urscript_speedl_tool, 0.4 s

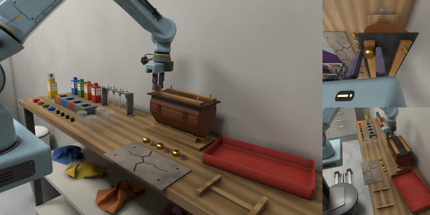R 4 165 858, -1 100 0, 50 0 86, 33. Base. Camera 350, 1 28 96, 100 -5 0

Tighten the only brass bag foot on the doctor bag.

speedl(in_tool([0.029, -0.014, 0.000, 0.00, 0.00, -2.22]), a=5)
rq_move(139)
set_base([0.000, 0.000, 0.000])
